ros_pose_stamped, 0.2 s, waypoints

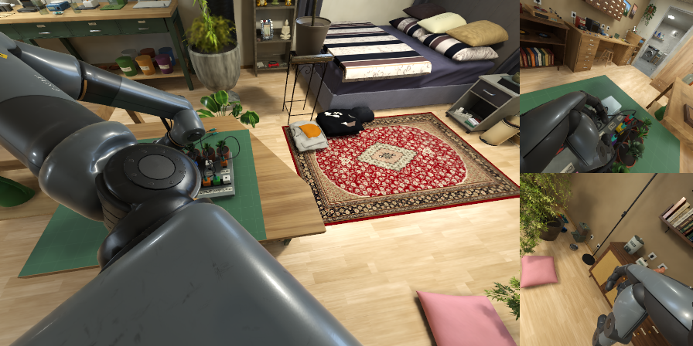R 391 -338 298, -1 0 -100, -20 -98 0, 28, tips 17 16 108, 27 77 109, 6 44 75, -13 40 67. L 132 612 168, -13 82 -56, 93 30 23, 7, tips 17 -30 107, 25 -63 109, 6 -44 75, -13 -40 67. Base. Head 43 54. Camera 103 49 622, 42 40 -81, 68 -73 0
right_pose: {position: {x: 0.3909, y: -0.3381, z: 0.2976}, orientation: {x: 0.995, y: -0.101, z: -0.005, w: 0.000}}
right_gripper: {position: 0.0276}
right_thumb: {thumb_x: 0.0174, thumb_y: 0.0163, thumb_z: 0.1079}
right_index: {index_x: 0.0267, index_y: 0.0768, index_z: 0.1087}
right_middle: {middle_x: 0.0056, middle_y: 0.0440, middle_z: 0.0748}
right_ring: {ring_x: -0.0131, ring_y: 0.0401, ring_z: 0.0667}
left_pose: {position: {x: 0.1322, y: 0.6117, z: 0.1676}, orientation: {x: -0.475, y: -0.744, z: -0.352, w: 0.313}}
left_gripper: {position: 0.0070}
left_thumb: {thumb_x: 0.0167, thumb_y: -0.0298, thumb_z: 0.1067}
left_index: {index_x: 0.0254, index_y: -0.0633, index_z: 0.1086}
left_middle: {middle_x: 0.0056, middle_y: -0.0435, middle_z: 0.0747}
left_ring: {ring_x: -0.0131, ring_y: -0.0402, ring_z: 0.0669}
base: {forward: 0.0000, left: 0.0000, turn_left: 0.000}
head: {pan: 0.752, tilt: 0.951}

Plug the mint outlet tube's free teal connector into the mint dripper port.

right_pose: {position: {x: 0.3911, y: -0.3379, z: 0.2975}, orientation: {x: 0.995, y: -0.101, z: -0.005, w: 0.000}}
right_gripper: {position: 0.0279}
right_thumb: {thumb_x: 0.0175, thumb_y: 0.0163, thumb_z: 0.1082}
right_index: {index_x: 0.0264, index_y: 0.0768, index_z: 0.1084}
right_middle: {middle_x: 0.0056, middle_y: 0.0439, middle_z: 0.0746}
right_ring: {ring_x: -0.0134, ring_y: 0.0396, ring_z: 0.0668}
left_pose: {position: {x: 0.1417, y: 0.6264, z: 0.2038}, orientation: {x: -0.508, y: -0.739, z: -0.330, w: 0.295}}
left_gripper: {position: 0.0084}
left_thumb: {thumb_x: 0.0173, thumb_y: -0.0282, thumb_z: 0.1074}
left_index: {index_x: 0.0253, index_y: -0.0635, index_z: 0.1086}
left_middle: {middle_x: 0.0056, middle_y: -0.0439, middle_z: 0.0744}
left_ring: {ring_x: -0.0133, ring_y: -0.0406, ring_z: 0.0667}
